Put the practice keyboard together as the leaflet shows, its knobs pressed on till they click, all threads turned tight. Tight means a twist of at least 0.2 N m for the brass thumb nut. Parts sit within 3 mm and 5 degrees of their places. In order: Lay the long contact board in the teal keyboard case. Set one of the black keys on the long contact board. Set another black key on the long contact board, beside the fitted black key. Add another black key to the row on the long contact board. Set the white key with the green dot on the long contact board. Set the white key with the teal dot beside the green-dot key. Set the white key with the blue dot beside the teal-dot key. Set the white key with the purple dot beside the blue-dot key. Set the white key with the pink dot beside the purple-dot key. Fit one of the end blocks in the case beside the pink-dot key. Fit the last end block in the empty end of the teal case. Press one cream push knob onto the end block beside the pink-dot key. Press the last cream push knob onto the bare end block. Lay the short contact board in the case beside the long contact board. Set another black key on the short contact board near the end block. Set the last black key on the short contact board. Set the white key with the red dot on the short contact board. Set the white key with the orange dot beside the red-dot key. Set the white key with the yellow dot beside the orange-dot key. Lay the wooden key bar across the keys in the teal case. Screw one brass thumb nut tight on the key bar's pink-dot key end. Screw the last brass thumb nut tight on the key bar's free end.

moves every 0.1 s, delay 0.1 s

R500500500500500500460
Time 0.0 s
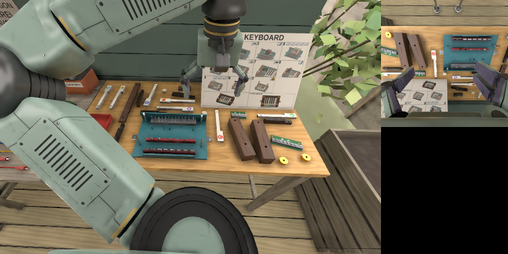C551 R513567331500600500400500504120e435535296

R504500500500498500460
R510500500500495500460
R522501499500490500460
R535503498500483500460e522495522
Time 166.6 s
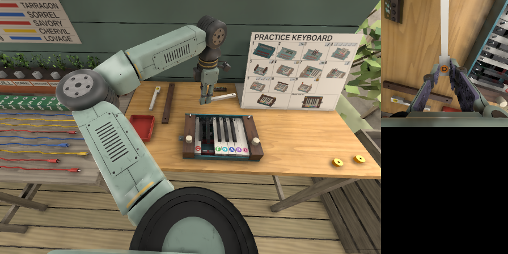C551 R513605369500600502534502406021e441558316

R498500433498455500500
R498500434498456500500
R498501434499456499500e481482466
R498501438499459499500
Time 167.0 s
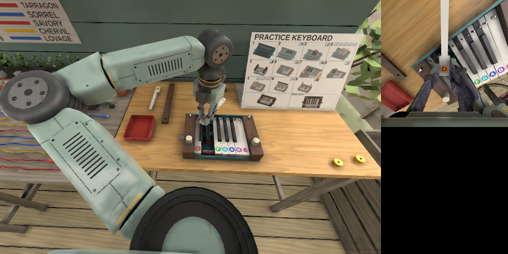C551 R513605342499600501584501445021e432550302

R498501449498466499500e488490474
R499501464498475499500e491505488
R500504480499485499500e494511497
R500506491e497508500
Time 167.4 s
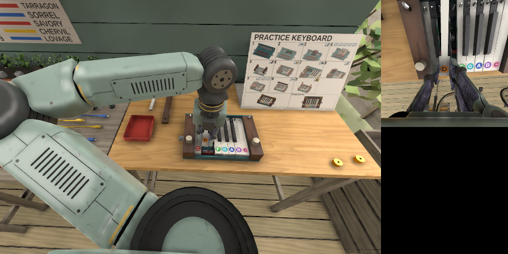C551 R512605321500600501600500491021e426547292

hold
hold
R500500500
hold
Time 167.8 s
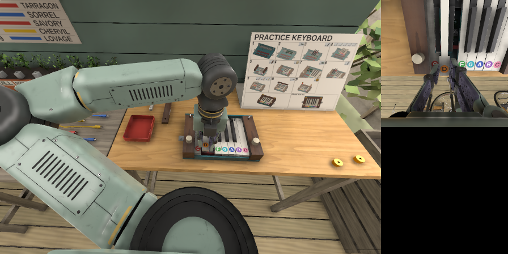C551 R512607318500600500600500496021e425549291

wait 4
R500501501
R500503501
R500504500
R500504500
R500504500
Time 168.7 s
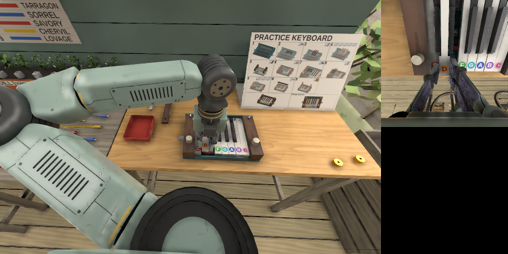C551 R512608318500600500600500496021e425549292

R500504500
R500504500
R500505500
R500505500
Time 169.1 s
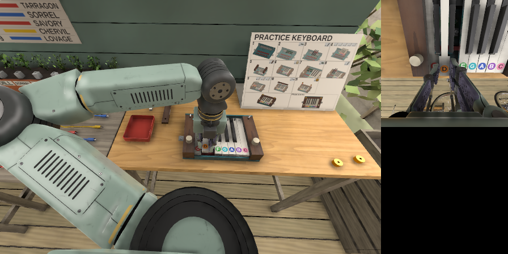C551 R512610318500600500600500496021e425550292

R500505500
R500504500
R500503500
hold
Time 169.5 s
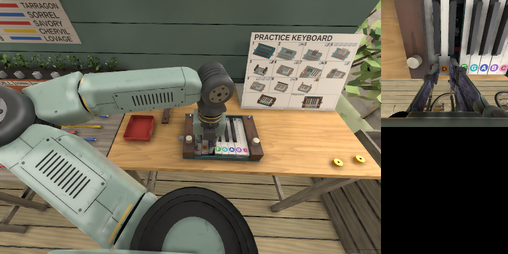C551 R512612318500600500600500496021e425550292

hold
hold
R500500500500499501510
R500500500500499501508
R500500500500500500500
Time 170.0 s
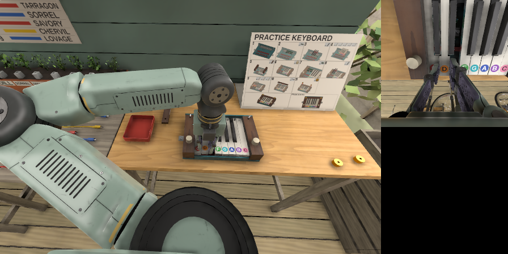C551 R512612318500600500600500497022e425550292

hold
hold
hold
R500492500
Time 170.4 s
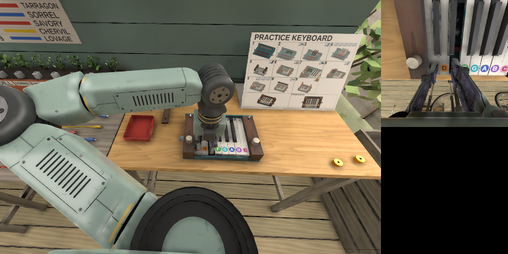C551 R512612318500600500600500497030e425550292

R499484501500500500505
R496476506
R491475515
R482483530
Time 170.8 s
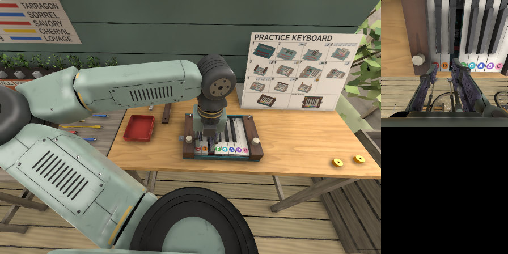C551 R511606319500600501600500497035e425548291

R474493543501500500500
R469499552502501500500
R465500557
R464500559502500501500
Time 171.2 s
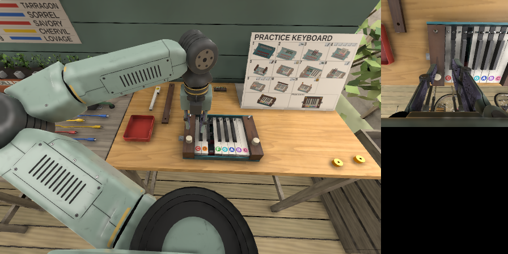C551 R501601336500600501600500496035e424550289

R464500559503500501500
R463500561
R464501559503501500500
R464501560e510510521
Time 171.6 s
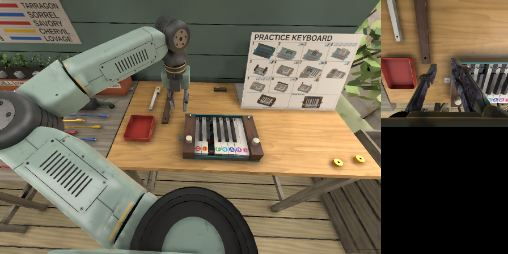C551 R486601360500600503600500496035e425554294

R464501560503501501500
R464502560503501501500
R464504560503500501500
R466513556503500501500
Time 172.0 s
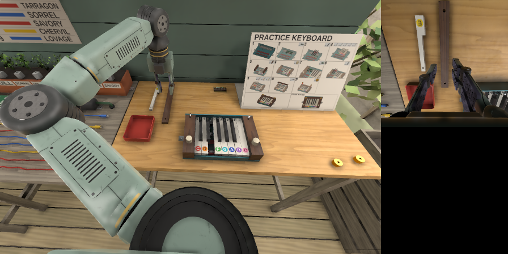C551 R471601385501600505600499495035e430557303

R470521550
R478522537503500501500
R486518525
R493510512
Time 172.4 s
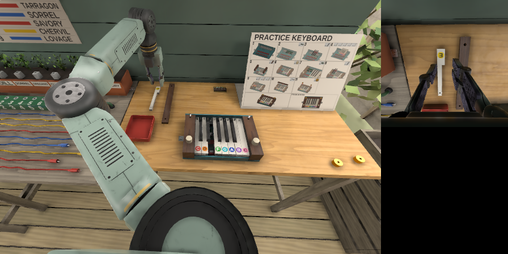C551 R459608405501600507600499495035e438562314

hold
hold
hold
R501504500
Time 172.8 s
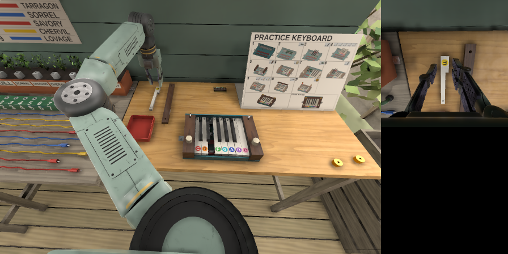C551 R457611408500600508600500495035e440563315

R501508501
R501513501500501500500
R501515501
R500514500
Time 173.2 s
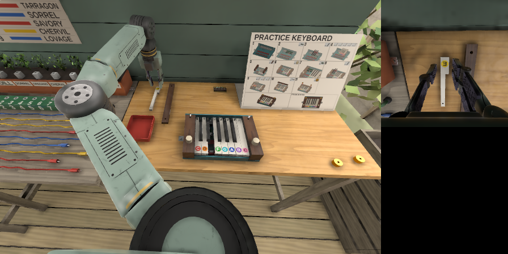C551 R457614409500600509600500494035e439564315

R500511500
R500508500
hold
R500502500
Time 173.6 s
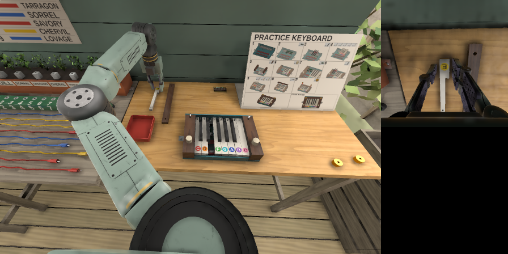C551 R457618409500600509600500494035e439567315

R500500500501500500465
hold
hold
hold
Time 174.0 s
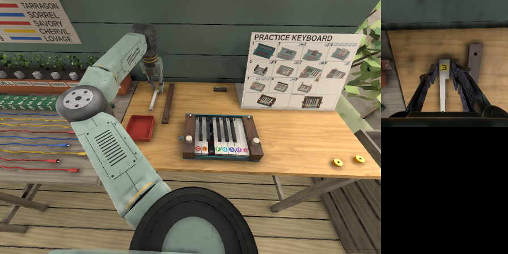C551 R457619409500600509600500494030e438567315

hold
hold
hold
hold
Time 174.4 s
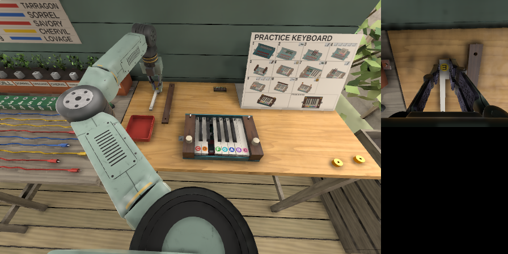C551 R457619409500600509600500494022e438567315

hold
hold
R501493499
R502484497500503501500
R507471489500511501500
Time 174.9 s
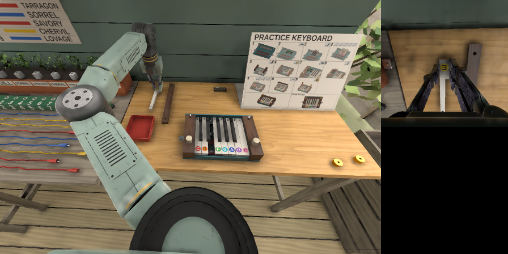C551 R457617408500600510600500494021e438567315

R514462480499520500500
R521462469499531500500
R528469459499541500500
R531483454499545500500
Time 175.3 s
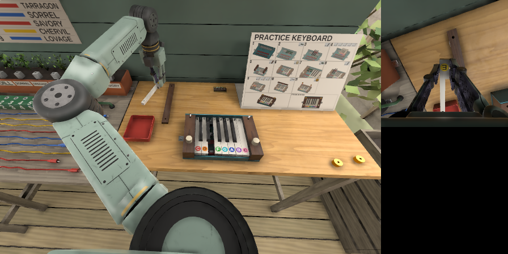C551 R464603398502600509591502459021e435560310

R532493452498547499500
R533499452498548499500e486511485
R533500451498549500500e488508486
R533501451498549500500e492496487
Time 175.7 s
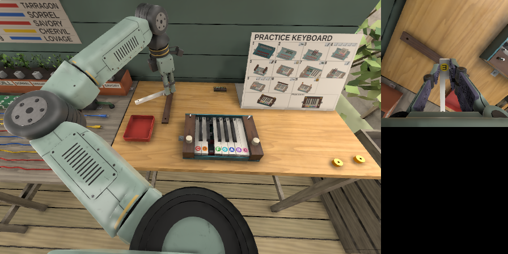C551 R478599378507600506545502411021e428560301

R532500452498548500500e494497490
R533501451498549499500e495494490
R532501451498549499500e497492492
R533500451498549500500e499497498
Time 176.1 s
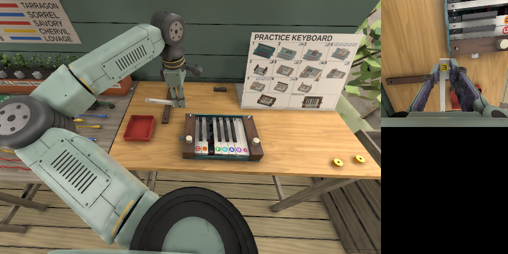C551 R491600358508600499478501403021e425559296

R533500451499549500500e502493500
R533501451499549500500e504492503
R532500451498548500500e506499510
R532501452498548500500e509499514
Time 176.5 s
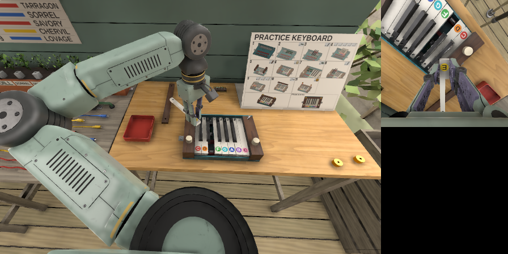C551 R504600338504600494420500440021e425555296

R531502455498546500500e512491514
R524508464498537500500e510495513
R518514474499526499500
R511516485499515499500
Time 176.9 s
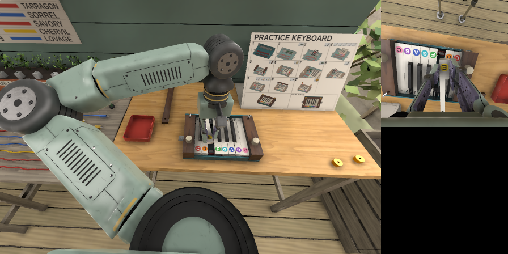C551 R515601323499600492401498490021e430553301

R505514493499507499500
R501508498
R500503500500500500500
hold
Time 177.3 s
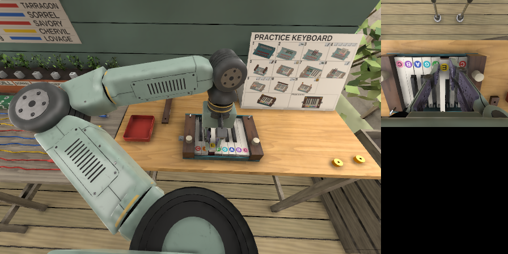C551 R518607318499600490400500504021e431557304

hold
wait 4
R500501500
R500502500
R500504500
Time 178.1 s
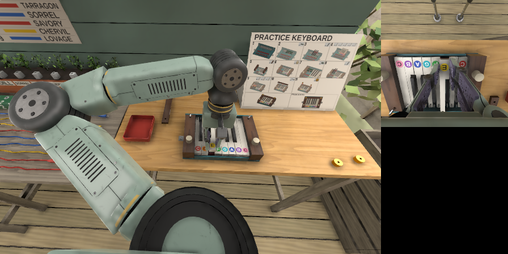C551 R518607318499600491400499504021e431557304

R500505500
R500505500
R500505500
R500505500
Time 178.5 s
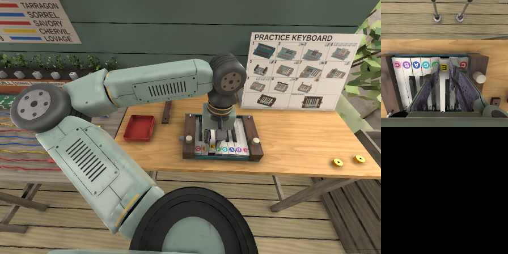C551 R518609319499600491400499504021e431558304

R500505500
R500505500
R499504500
hold
